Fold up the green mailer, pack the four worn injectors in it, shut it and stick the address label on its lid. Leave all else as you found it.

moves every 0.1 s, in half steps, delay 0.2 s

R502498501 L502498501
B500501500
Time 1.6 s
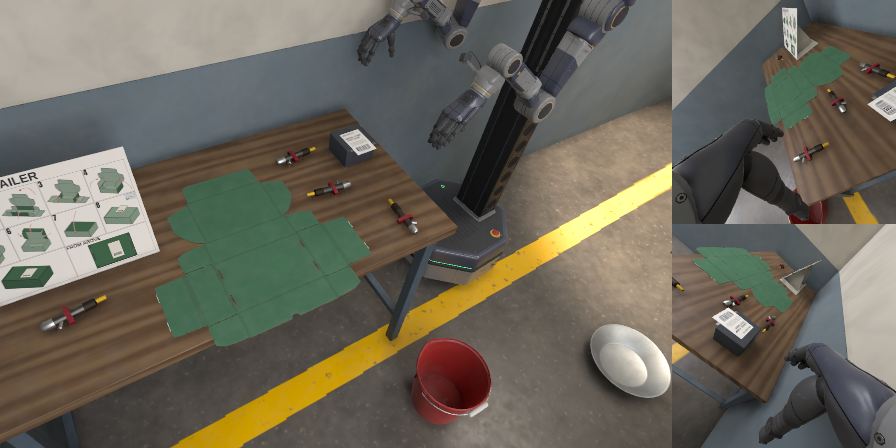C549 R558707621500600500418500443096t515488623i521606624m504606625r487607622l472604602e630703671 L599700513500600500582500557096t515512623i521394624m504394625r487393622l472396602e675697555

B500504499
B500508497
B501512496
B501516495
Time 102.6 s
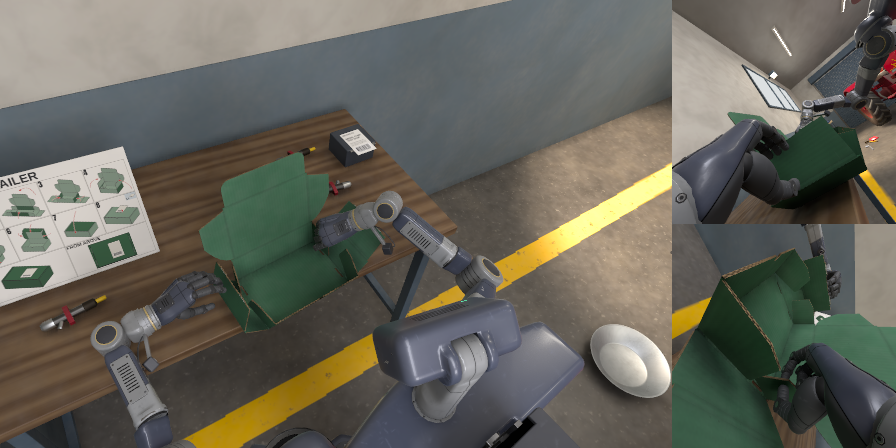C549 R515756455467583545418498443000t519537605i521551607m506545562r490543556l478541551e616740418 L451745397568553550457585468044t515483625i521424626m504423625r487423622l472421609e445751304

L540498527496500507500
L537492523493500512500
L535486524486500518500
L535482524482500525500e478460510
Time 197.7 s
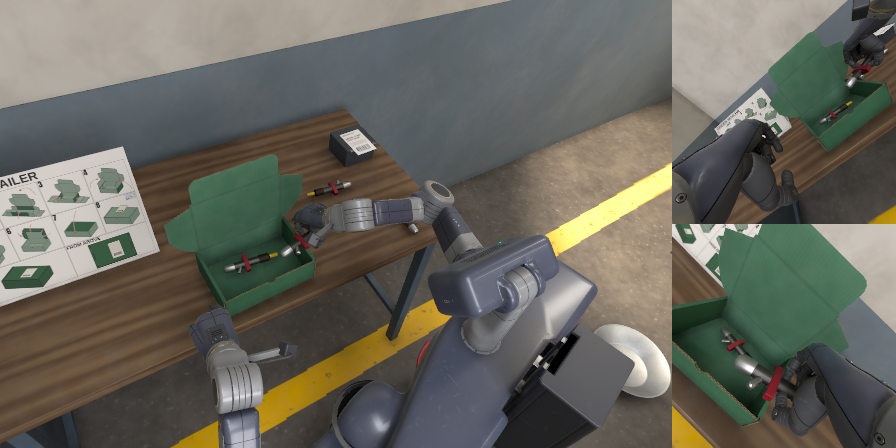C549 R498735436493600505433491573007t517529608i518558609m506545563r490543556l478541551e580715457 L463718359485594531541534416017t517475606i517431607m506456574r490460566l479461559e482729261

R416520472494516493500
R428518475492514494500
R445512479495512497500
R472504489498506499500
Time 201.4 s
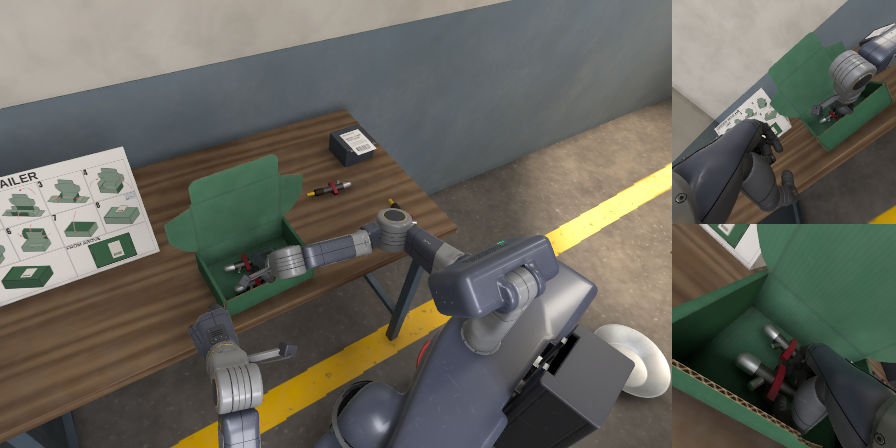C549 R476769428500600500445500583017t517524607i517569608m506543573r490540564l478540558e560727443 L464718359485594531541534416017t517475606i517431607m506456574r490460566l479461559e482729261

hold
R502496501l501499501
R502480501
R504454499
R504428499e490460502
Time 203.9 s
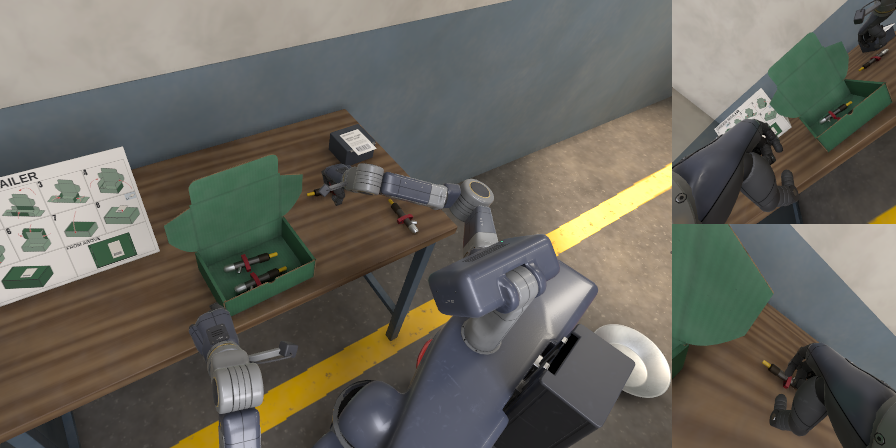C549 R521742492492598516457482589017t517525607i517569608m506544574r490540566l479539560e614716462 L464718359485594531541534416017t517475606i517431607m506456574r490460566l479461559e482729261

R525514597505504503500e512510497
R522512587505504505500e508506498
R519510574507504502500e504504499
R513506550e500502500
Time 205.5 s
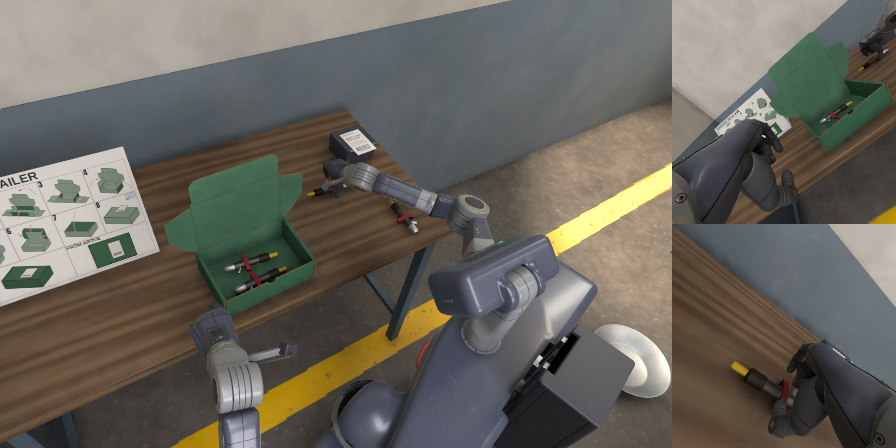C549 R521765518490597522458476588028t516518607i516577608m506544574r490540566l479539560e613728460 L464718359485594531541534416017t517475606i517431607m506456574r490460566l479461559e482729261

R502522500
hold
hold
R502510500t500498500
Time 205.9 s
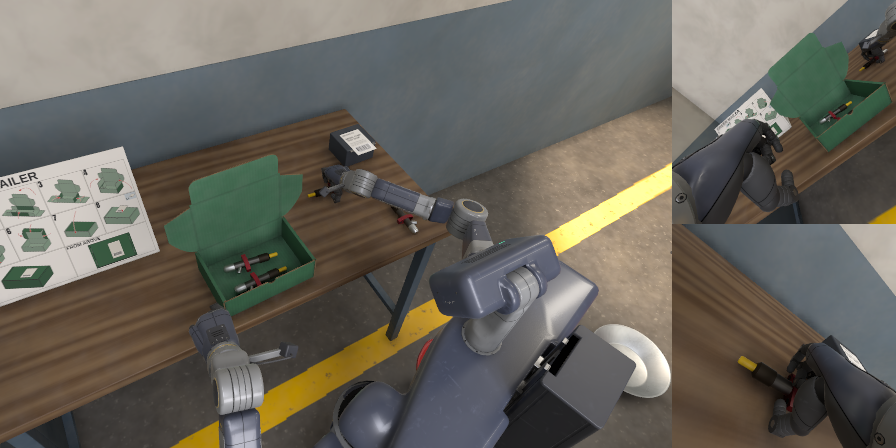C549 R521769518490597522458476588027t516519606i516577608m506544574r490540566l479539560e613730459 L464718359485594531541534416017t517475606i517431607m506456574r490460566l479461559e482729261

Rt501503500i500496500
Rt501504500i500495500
hold
Ri501495500
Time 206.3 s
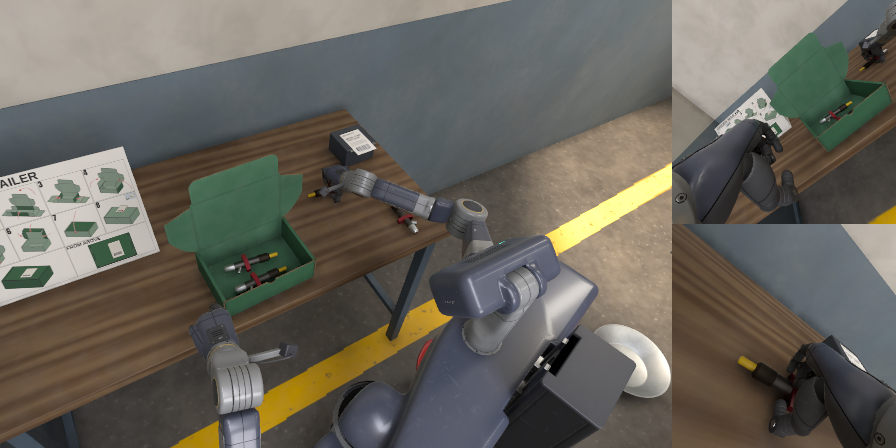C549 R521769518490597522458476588024t516520606i516574608m506544573r490540566l479539560e613730459 L464718359485594531541534416017t517475606i517431607m506456574r490460566l479461559e482729262

Ri501495500
Rt501502500i501495500
Rt500498500i500495500
Ri500495500
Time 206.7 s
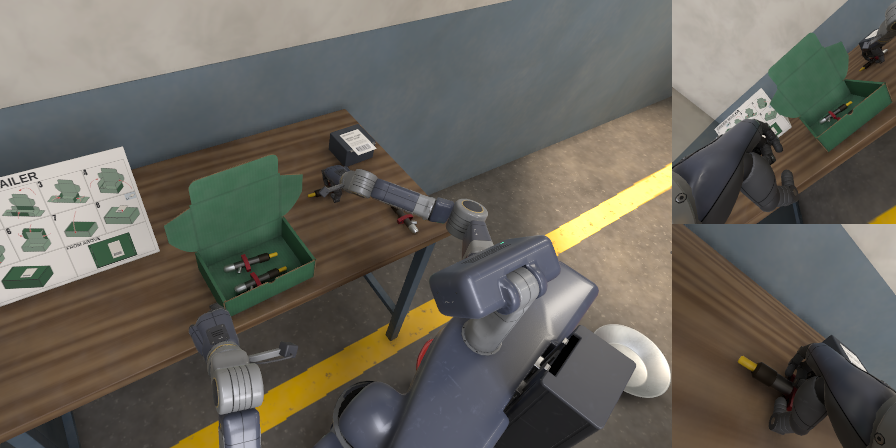C549 R521769518490597522458476588020t516521606i517568608m506544573r490540566l479539560e613730459 L464718359485594531541534416017t517475606i517431607m506456574r490460566l479461559e482729262

Ri500495500
Ri500495500
Ri500495500
Ri500495500
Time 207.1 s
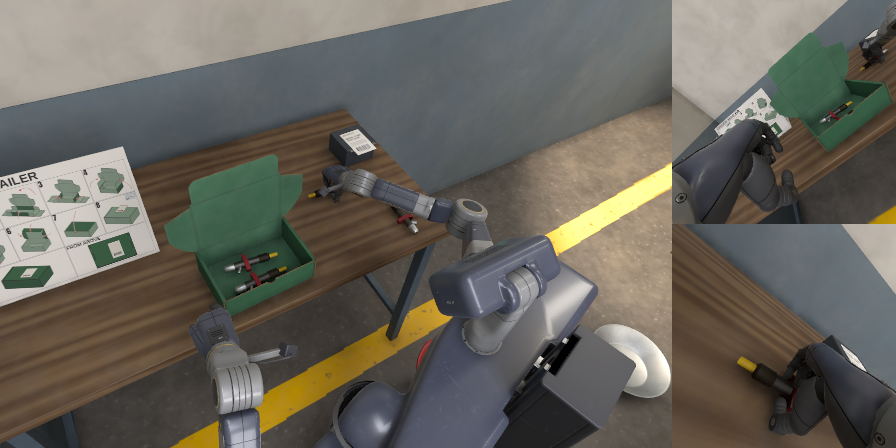C549 R521769518490597522458476588018t516520606i518562608m506544573r490540566l479539560e613730459 L464718359485594531541534416017t517475606i517431607m506456574r490460566l479461559e482729262

Ri501495500
Ri500497500
Rt501507499i501493496m500500501r500500499l500501499
Rt502515496i503487491m500500498r500500497l500500497
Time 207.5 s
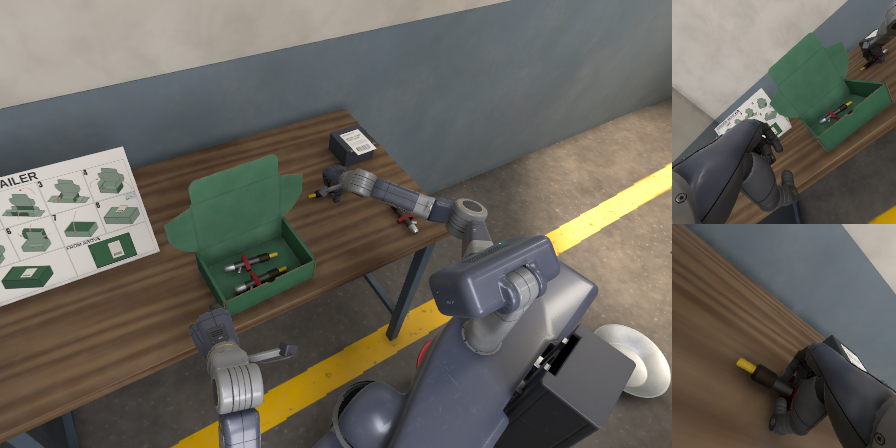C549 R521769518490597522458476588015t516520606i518558608m506544573r490540566l479539560e613730459 L464718359485594531541534416017t517475606i517431607m506456574r490460566l479461559e482729262

Rt502521493i504483487m500500497l501500497
Ri503485489m500500497r500500497l501500497
R502504501t502519492i504480487m500500497r500500497l501501497
R502492501i505479486m500500497
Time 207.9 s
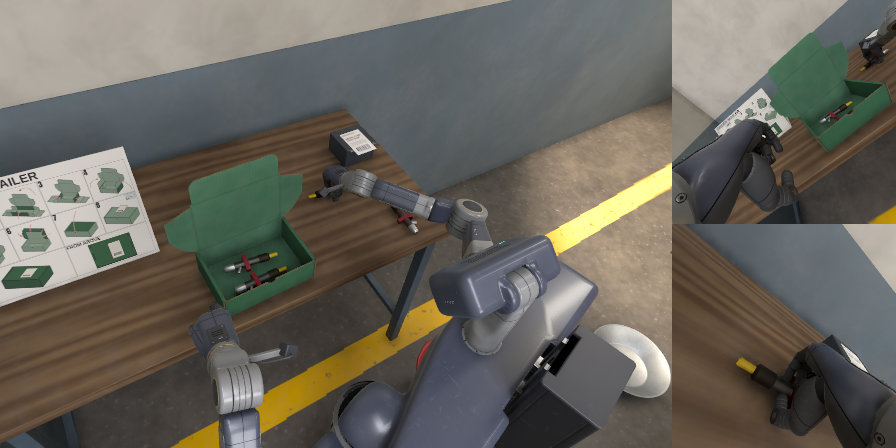C549 R521769518490597521458476588008t517528606i519557607m506544570r490540563l479539557e613730459 L464718359485594531541534416017t517475606i517431607m506456574r490460566l479461559e482729262

R502478501i504478486m500500497r500500497l500500498
R502462501i505478484m500500497r500500497l500500498
R502448500
R501428498t501516489i505477483m500500497r500501498l500501498e498464509
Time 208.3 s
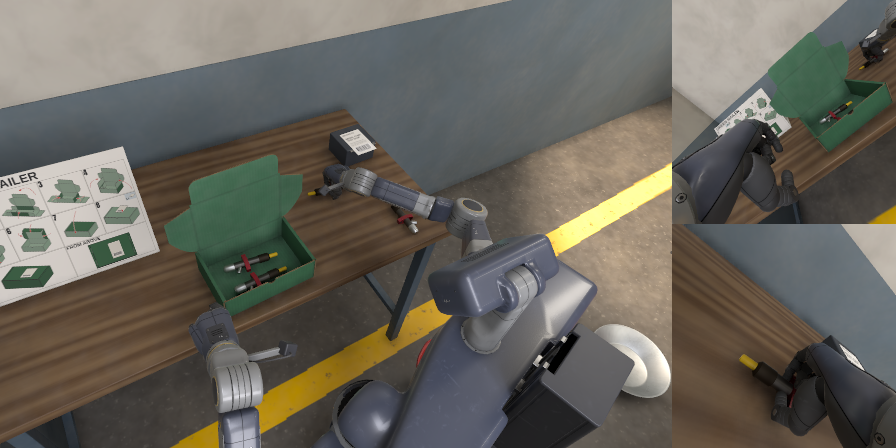C549 R521766518490597521458477588007t518529608i518558609m506544566r490540560l479540554e613729460 L464718360485594531541534416017t517475606i517431607m506456574r490460566l479461559e482729261

R503416495e499452511
R505412486500498500500
R511418470500492500500m500501499r499501499l500501499
R521432445500486500500
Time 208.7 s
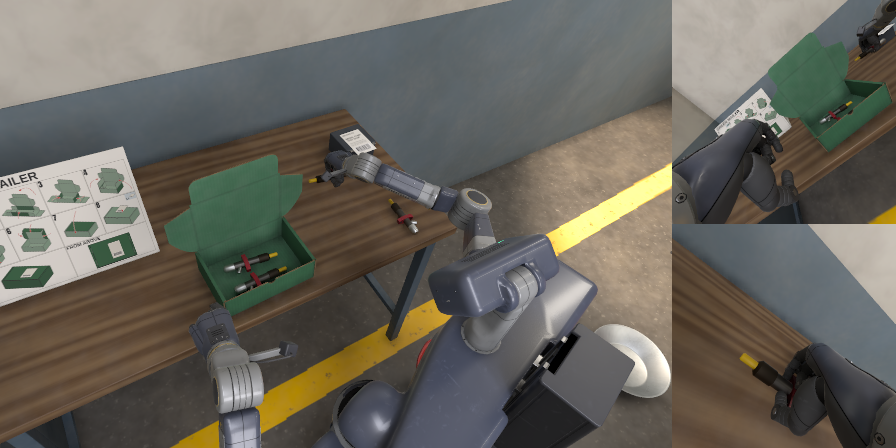C549 R522750517490597522458476587006t518530608i519558609m506544563r490541558l479541552e614720462 L464718359485594531541534416017t517475606i517431607m506456574r490460566l479461559e482729261

R530450424500480498500e548480496
R535466410499476496500t500515490r500501499
R535478404497476497500
R535484402497476497500e548504486
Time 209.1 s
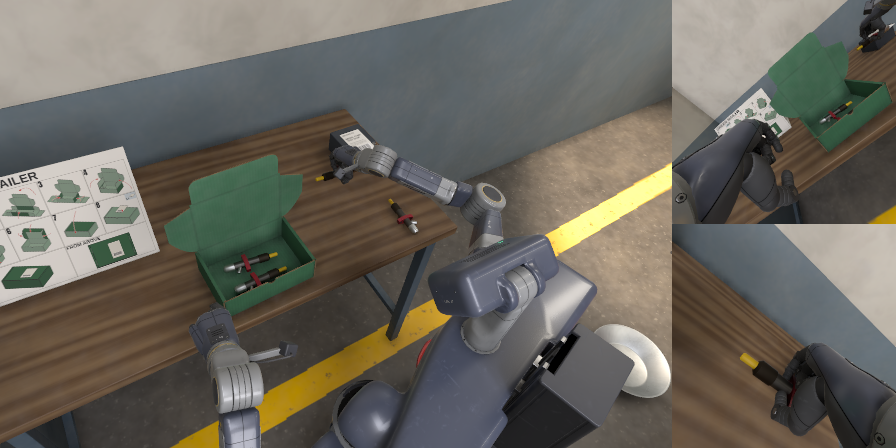C549 R527739502488597520446477581007t518530608i519558609m506545563r490542557l478541551e624717460 L464718359485594531541534416017t517475606i517431607m506456574r490460566l479461559e482729261

R535486402497474497500e545502484
R528486402497472497500e538500486
R516488401497472497500e525498492
R490490405497470497500e500494502
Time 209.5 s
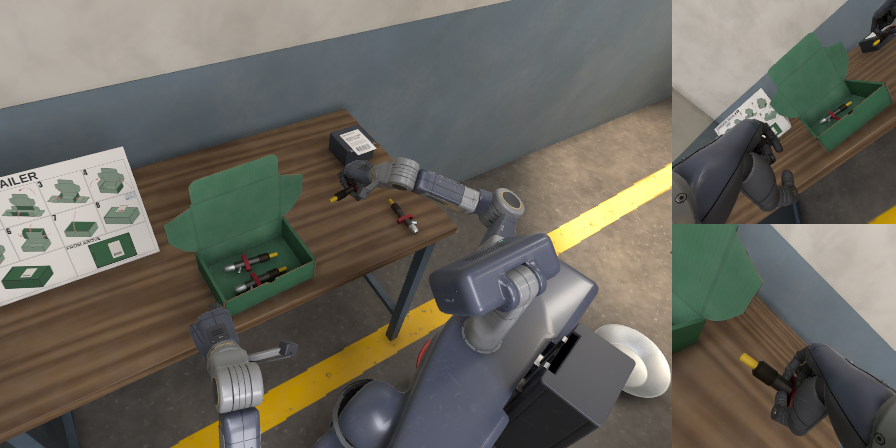C549 R534736480487598516430479569007t518530608i519558609m506545563r490542556l478542551e634717457 L464718359485594531541534416017t517475606i517431607m506456574r490460566l479461559e483729261

R463494412497468497500e468492512
R435500426497470497500e441490521
R419504440497472497500e424492524
R412506448497474497500e414488520
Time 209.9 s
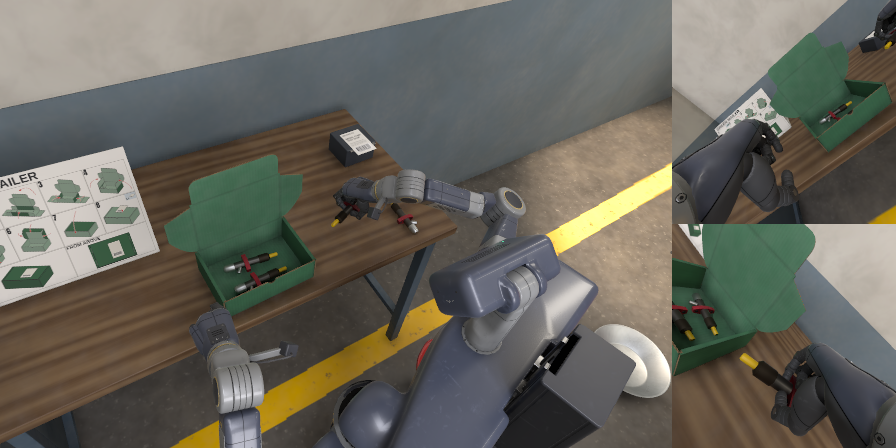C549 R527735461486598512416482551007t518530608i519558609m506545563r490542556l478542551e629716459 L464718359485594531541534416017t517475606i517431607m506456574r490460566l479461559e482729262

R411504451498476499500e413488514
R413504452498476499500
R412506455500474498500
R412504455500474498500
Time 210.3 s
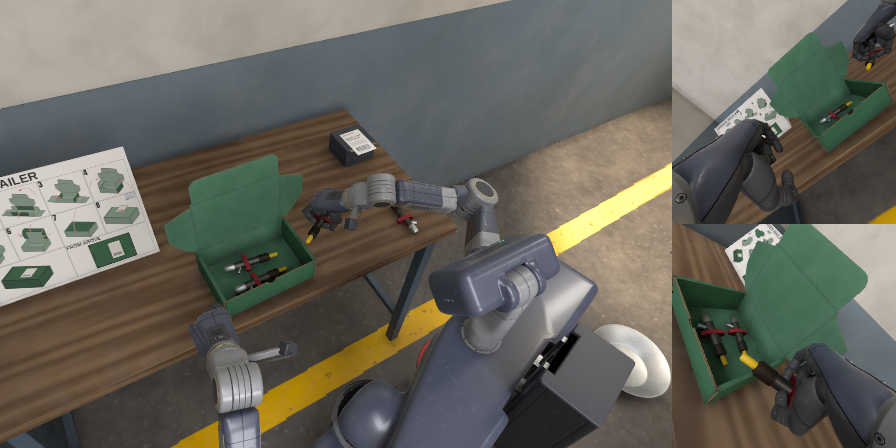C549 R507737450487599507407485534007t518530608i519558609m506545563r490542556l478542551e609714462 L464718359485594531541534416017t517475606i517431607m506456574r490460566l479461559e483729261

R411504453498476499500e413492491
R411504453498476499500e414496485
R412504455500476498500e414498479
R412504455500476500500t499515490i505476482r500501499e414498473
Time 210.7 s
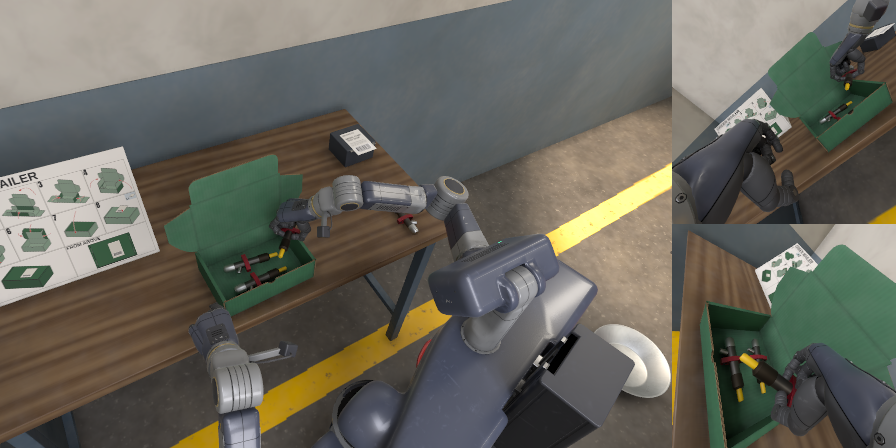C549 R486739440488599503402488515007t518530608i519558609m506545563r490542556l478542551e589713460 L464718359485594531541534416017t517475606i517431607m506456574r490460566l479461559e482729261

R414504456500476500500e415500466
R426502461498478499500e427500465
R443500469498484500500e443496469
R471498483500492502500
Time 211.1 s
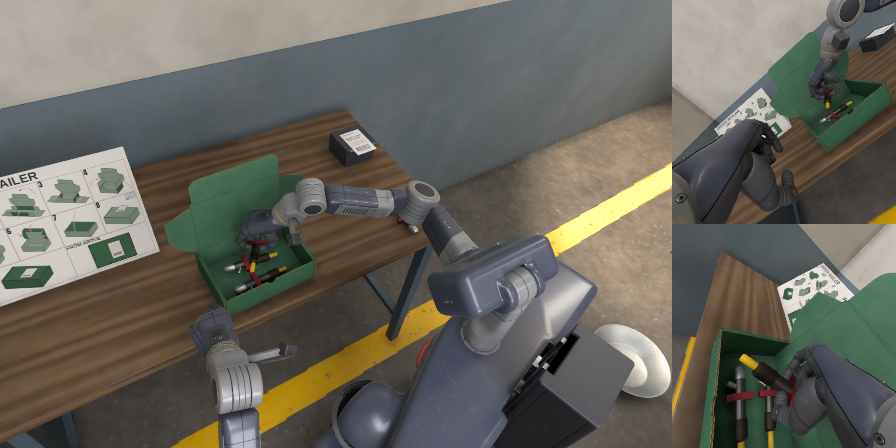C549 R467741430490600500401490497007t517530608i518558609m506545563r490543556l478542551e571713453 L463718359485594531541534416017t517475606i517431607m506456574r490460566l479461559e482729261

hold
R505494503
hold
hold
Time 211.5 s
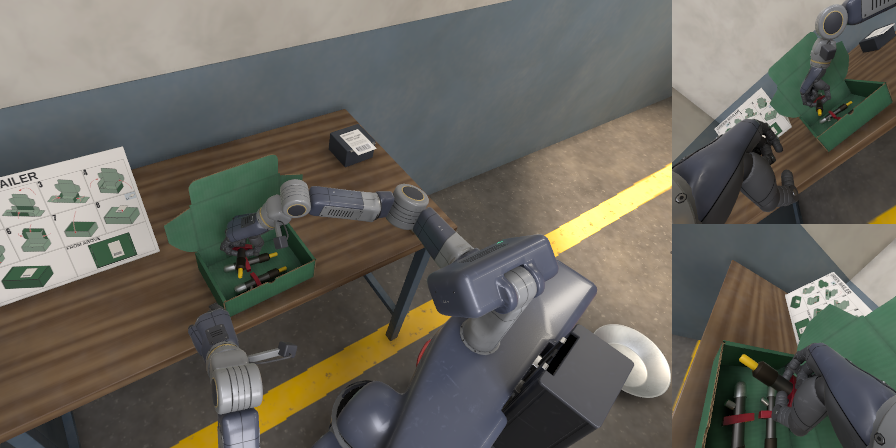C549 R463741428490599500401490494007t517530608i518558609m506545563r490543556l478542551e567712451 L464718359485594531541534416017t517475606i517431607m506456574r490460566l479461559e482729261

hold
hold
R504496501
hold
hold
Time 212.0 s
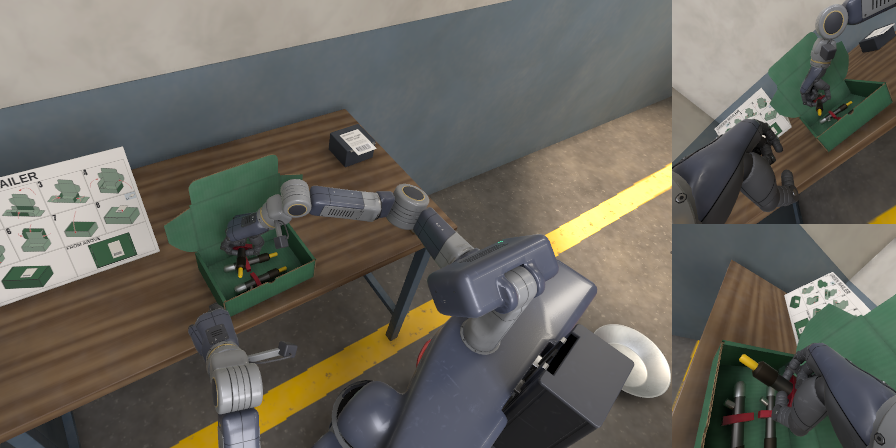C549 R463741428489599499401489494007t517530608i518558609m506545563r490543556l478542551e567713451 L463718359485594531541534416017t517475606i517431607m506456574r490460566l479461559e482729261

hold
R504520499
R504544499
R504556499
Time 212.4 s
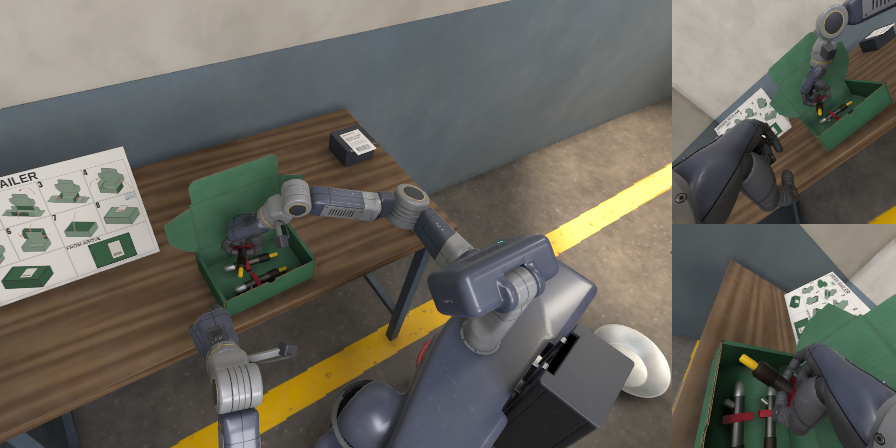C549 R463743428489599499401489494007t517530608i518558609m506545563r490543556l478542551e568714451 L464718359485594531541534416017t517475606i517431607m506456574r490460566l479461559e483729261

R504556499
R504546499
R504532499e504516499
R504524499e502508500
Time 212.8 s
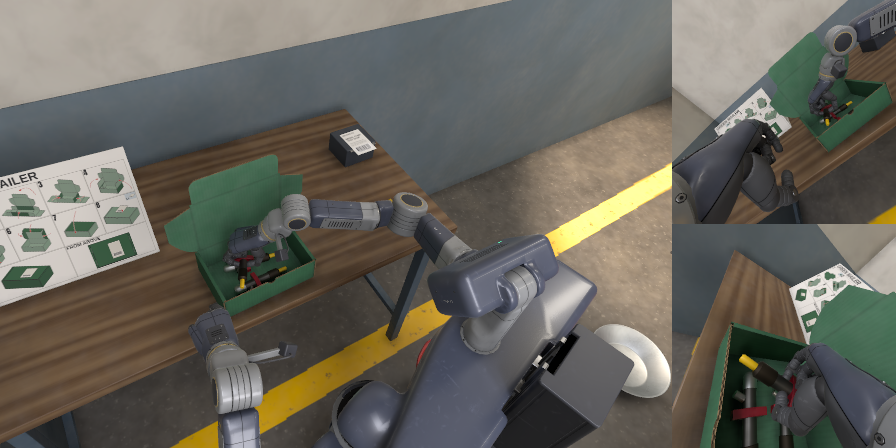C549 R463756428489599499401489494007t517530608i518558609m506545563r490543556l478542551e569721451 L463718359485594531541534416017t517475606i517431607m506456574r490460566l479461559e482729261

R502522500e500508498
R502520501
R504520499t499514491i505476481
R504510499
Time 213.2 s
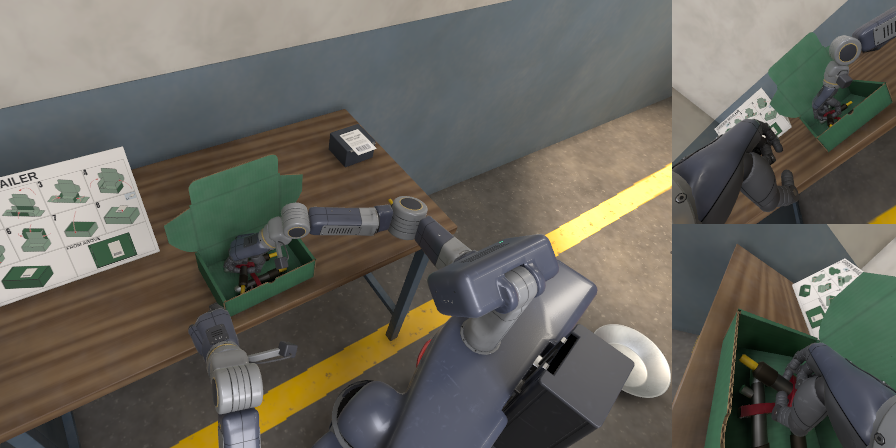C549 R463762428489599499401489494007t517530608i518558609m506545563r490543556l478542551e570724451 L463718359485594531541534416017t517475606i517431607m506456574r490460566l479461559e483729261

R504506501
hold
hold
R504508501t500508497i502486492
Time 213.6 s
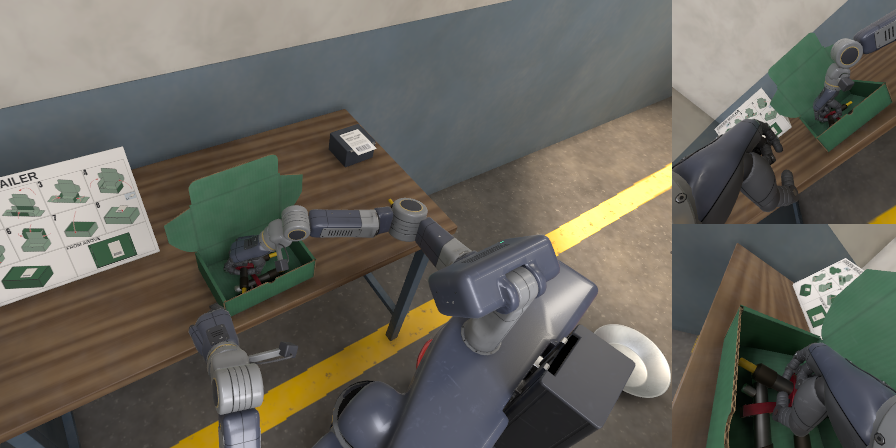C549 R463763428489599499401489494007t515530607i519558609m506545563r490543556l478542551e570724451 L464718359485594531541534416017t517475606i517431607m506456574r490460566l479461559e482729261

Rt501500500i500499500
Rt500498500i499501500
Rt499497500i497502500
R504506501t499496500i499502499
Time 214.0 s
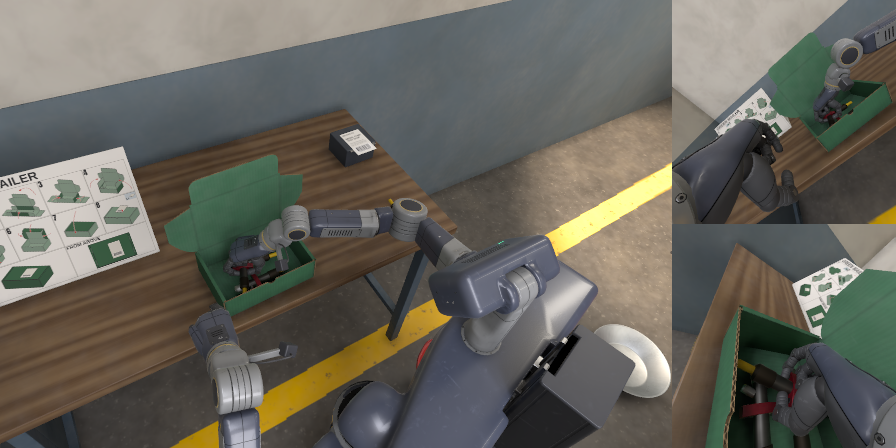C549 R463763428489599499401489494008t516529607i520561610m506545563r490543556l478542551e570724451 L464718359485594531541534416017t517475606i517431607m506456574r490460566l479461559e482729261

Rt500493500i499509499m500499503r500499502l500499502
Rt501493500i498512498m500499506r500497503l500499504
Rt501497499i497512498m500499504r500498506l500499503
Rt501501499i498507498m500500508r500499504l501499505
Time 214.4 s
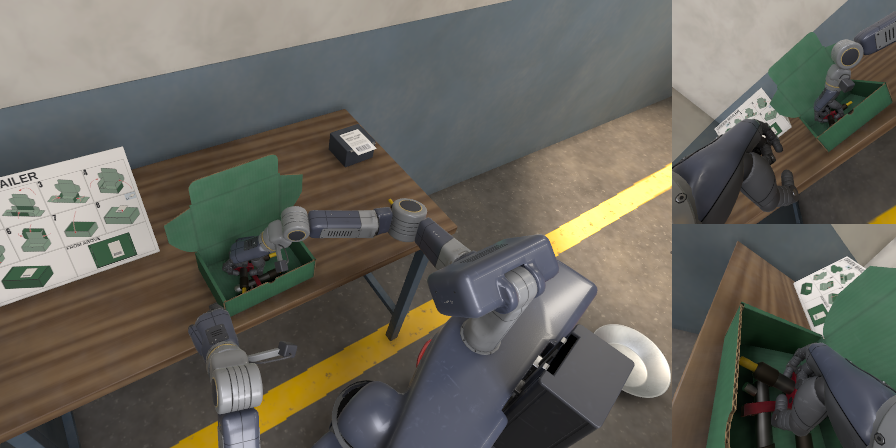C549 R463764428489599500401489494019t515522607i518568609m506544565r490541557l478541553e570725451 L464718359485594531541534416017t517475606i517431607m506456574r490460566l479461559e482729261

Rm500500508r500500503
Rm500500508r500500502l501499504
R502504500i500498500m499501509r500500502
Ri500496501r500500502
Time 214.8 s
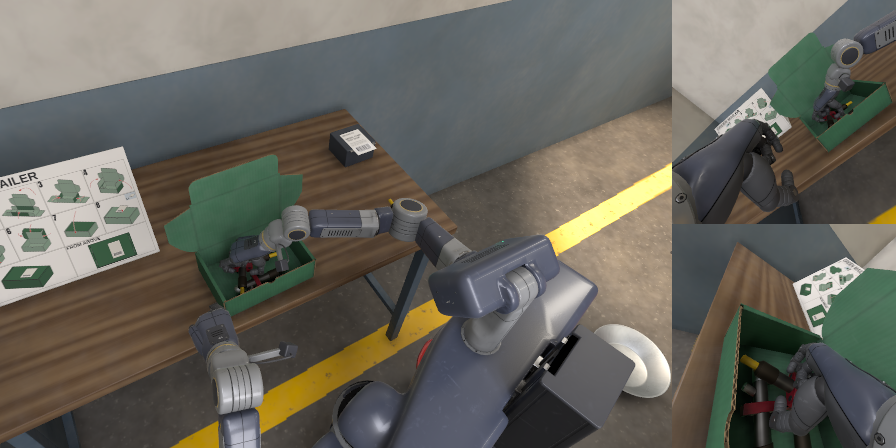C549 R463763428489599500401489494021t516523606i516575607m507543571r490540562l479539558e570724451 L464718359485594531541534416017t517475606i517431607m506456574r490460566l479461559e482729261

R502506500i500495501m499501507r500500502l500500501
R504488499i500496501m500501505r500500502
R504460499i500497500r500500502
R505428503i500499500m500500501
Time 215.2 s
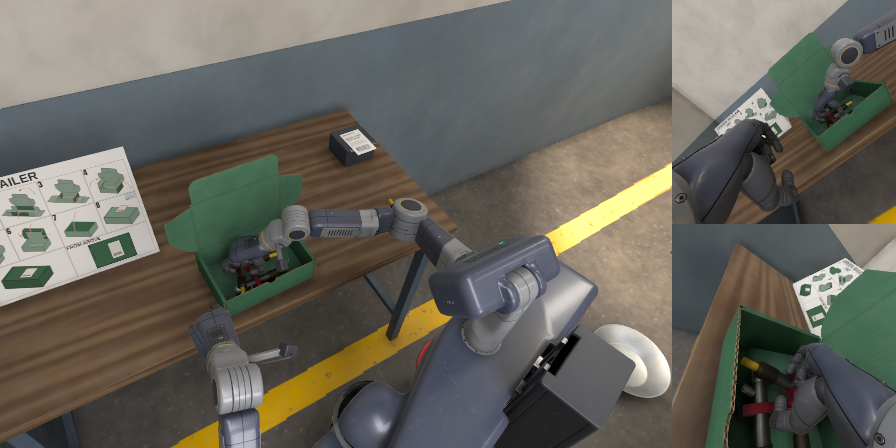C549 R463762428489599500401489494019t516523606i517571608m506543578r490540565l479539559e570724451 L464718359485594531541534416017t517475606i517431607m506456574r490460566l479461559e482729261

R514404505500498500500m500500497e500450508
R536406511500496500500m500500496e517452516
R562428525500494498500e544472526
R584452536500492498500m500500498e564490531
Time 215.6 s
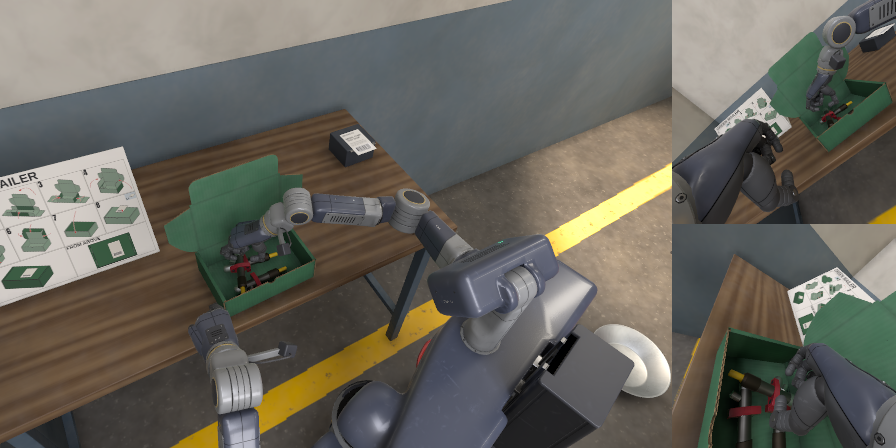C549 R467744429489599500401489493019t516524606i517570608m506544576r490540566l479539560e571715453 L463718359485594531541534416017t517475606i517431607m506456574r490460566l479461559e483729261

R595470541500490498500e578502531
R598480543500490500500e586510527
R598484543500490498500e586512521
R600484542500490498500
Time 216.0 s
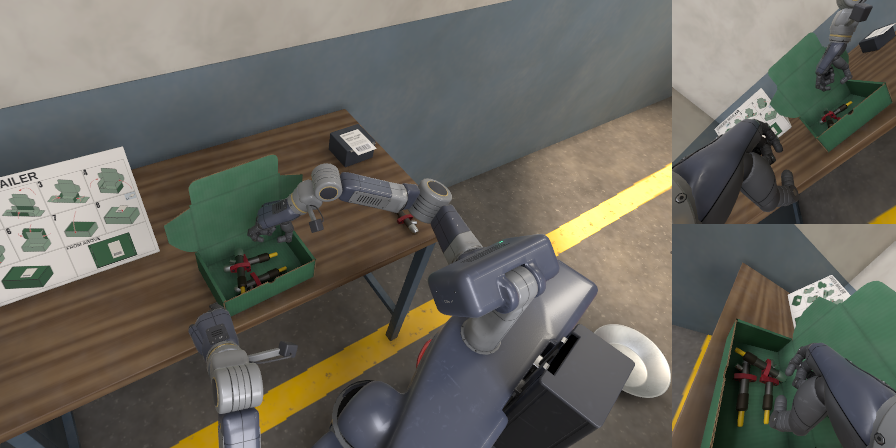C549 R486736438490599499402490486019t516523606i517570608m506544574r490540566l479539560e588714460 L464718359485594531541534416017t517475606i517431607m506456574r490460566l479461559e482729261

R600482542500490498500
R600482542500490498500
R598482543500490498500e576510499
R598484543500490498500e575506495
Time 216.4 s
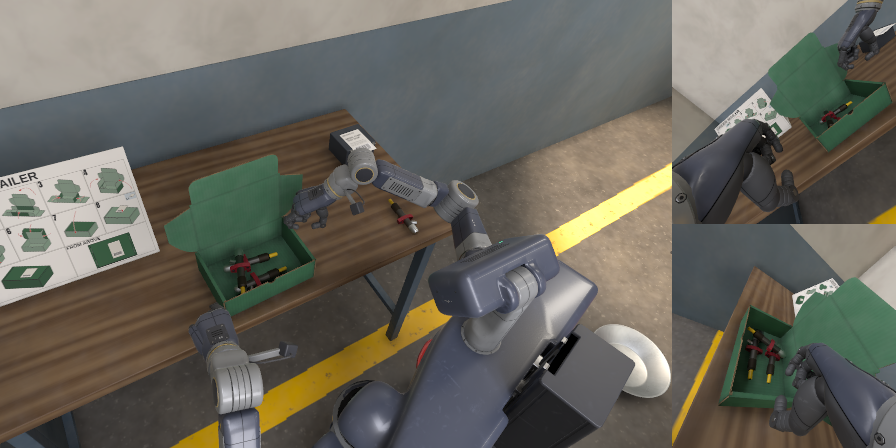C549 R508732448491600499403491479019t516523606i517570608m506544574r490540566l479539560e606718462 L464718359485594531541534416017t517475606i517431607m506456574r490460566l479461559e482729261

R598484545500490498500
R597488547500490498500
R594494552499490496500
R589504558499490496500e550510485
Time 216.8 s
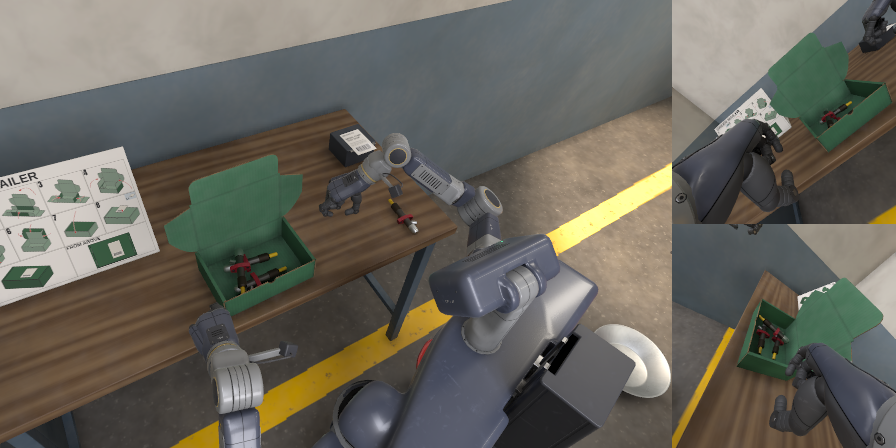C549 R529729458491600498405491472019t516523606i517570608m506544574r490540566l479539560e622721460 L464718359485594531541534416017t517475606i517431607m506456574r490460566l479461559e483729261

R584514563501490498500e542506487
R578522569501490498500e534510487
R570530573500490498500e522510490
R567536576500490498500e514508492
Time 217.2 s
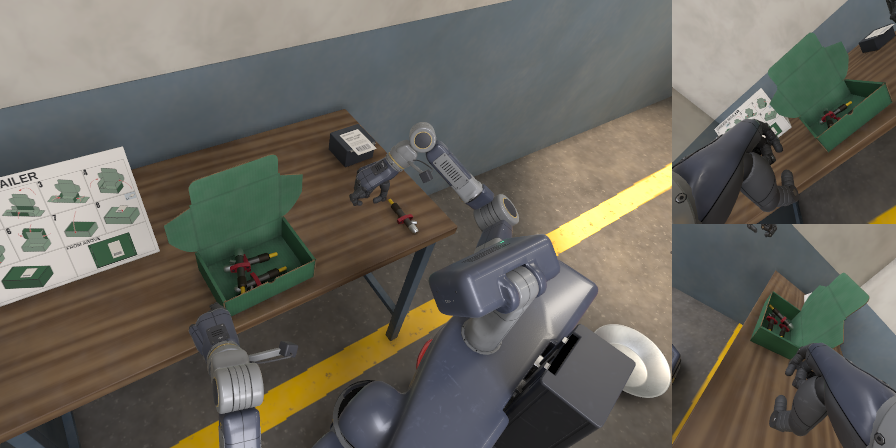C549 R548731472493600498407493464019t516523606i517570608m506544574r490540566l479539560e632723457 L464718359485594531541534416017t517475606i517431607m506456574r490460566l479461559e482729261

R565538576501490498500e507504496
R565536576501492498500e502496500
R565536574501492498500e497492503
R559534567502490500500e491486506
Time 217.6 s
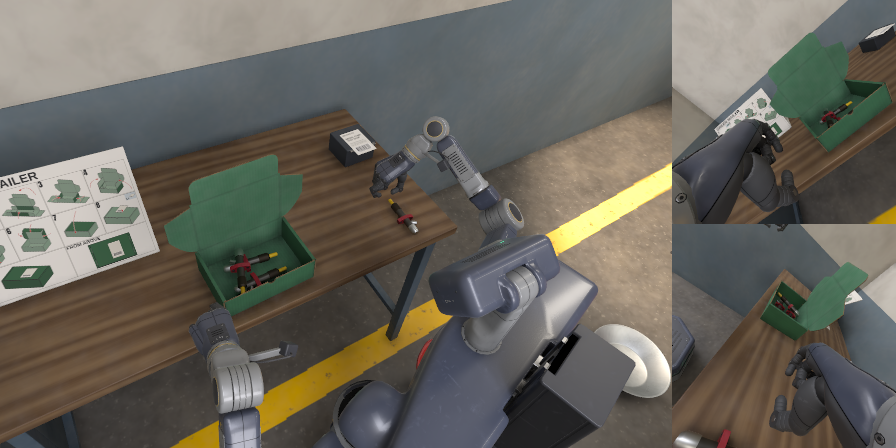C549 R563740489494600497410493458019t516523606i517570608m506544574r490540566l479539560e635724456 L464718359485594531541534416017t517475606i517431607m506456574r490460566l479461559e482729262

R550528557502492500500
R535518540501494498500
R515508517
R502500501502500500500
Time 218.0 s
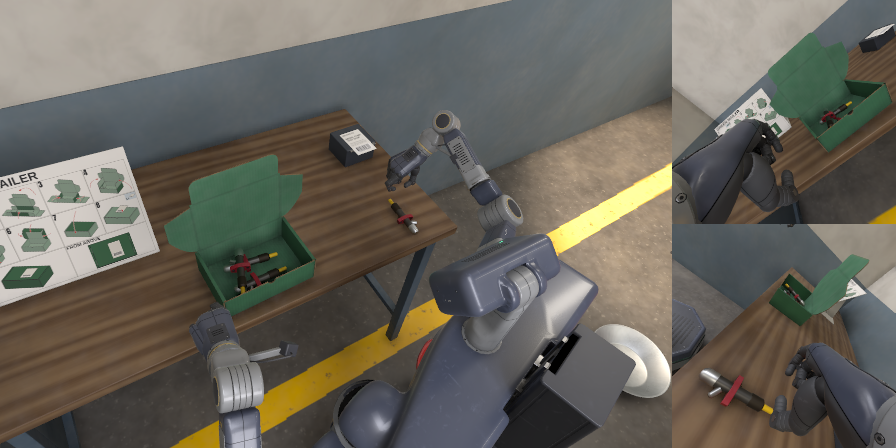C549 R574746502495600497412494452019t516523606i517570608m506544574r490540566l479539560e632721457 L464718359485594531541534416017t517475606i517431607m506456574r490460566l479461559e483729261

hold
hold
hold
hold
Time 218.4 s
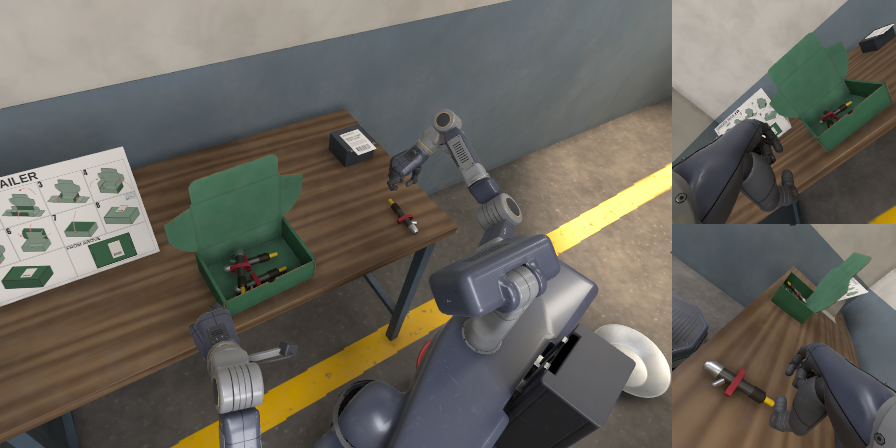C549 R574746503495600497412495452019t516523606i517570608m506544574r490540566l479539560e632721457 L464718359485594531541534416017t517475606i517431607m506456574r490460566l479461559e482729261

R497498497
hold
hold
hold
R505518488t499494500i499506500
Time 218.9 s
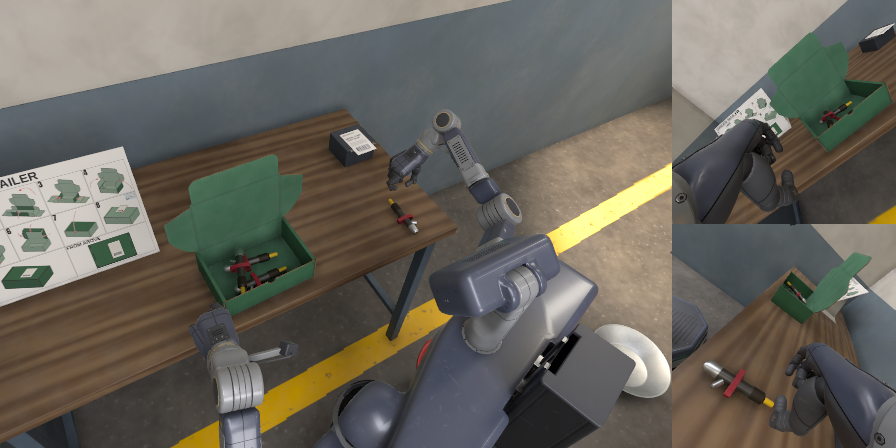C549 R574746502495600497412495452019t516523606i517570608m506544574r490540566l479539560e632721457 L464718359485594531541534416017t517475606i517431607m506456574r490460566l479461559e482729261

R510540477
R514556467t500495500
R516562465500502500500e534548471
R513556470e526538475
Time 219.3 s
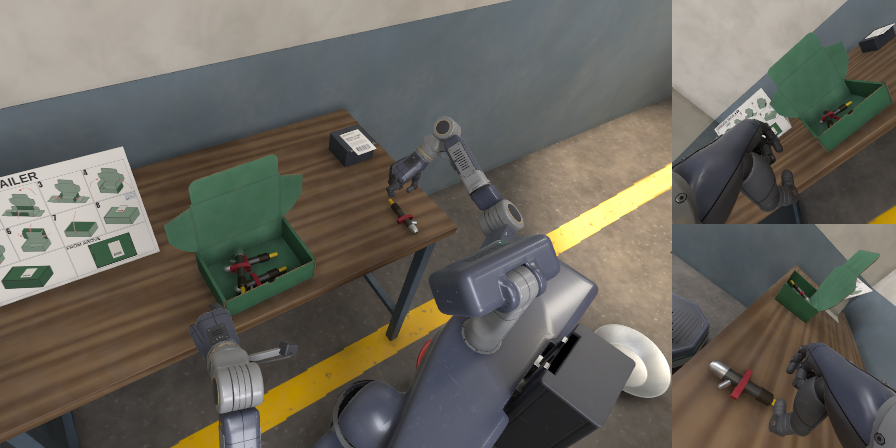C549 R575754498495600497412495452027t516518606i516576608m506544574r490540566l479539560e636728454 L464718359485594531541534416017t517475606i517431607m506456574r490460566l479461559e482729261

R509544479
R505534488
R503530495
R501530498
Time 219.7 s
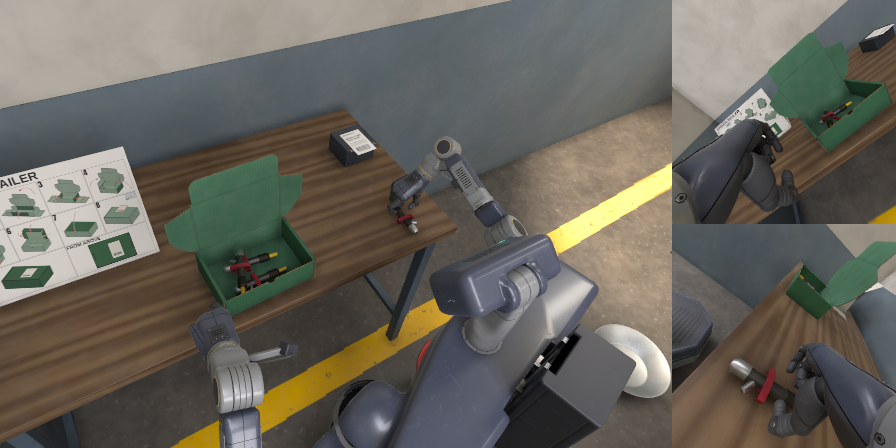C549 R577765494495600497412495453027t516518606i516576608m506544574r490540566l479539560e640736449 L464718359485594531541534416017t517475606i517431607m506456574r490460566l479461559e483729261

R501528498
R501516498
hold
hold
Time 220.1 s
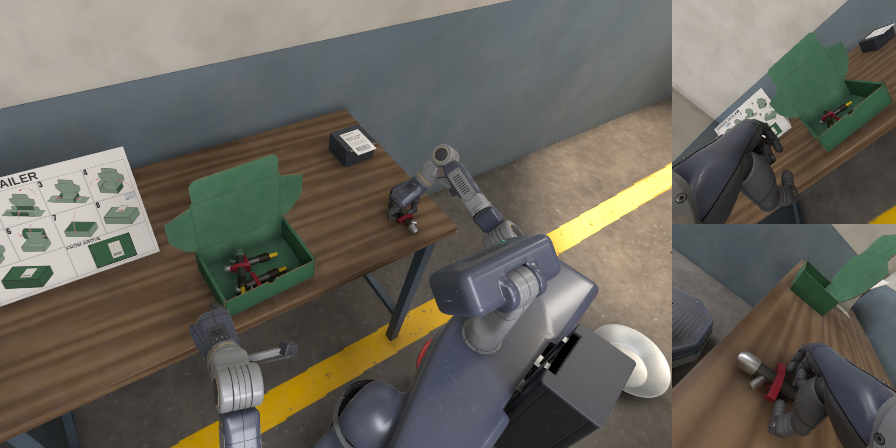C549 R577770493495600498412494453027t516518606i516576608m506544573r490540566l479539560e640738448 L464718359485594531541534416017t517475606i517431607m506456574r490460566l479461559e483729261

R502504500
Rt501504500i501496500
Rt501505500i501495500
Ri501495500
Ri500495500
Ri500495500
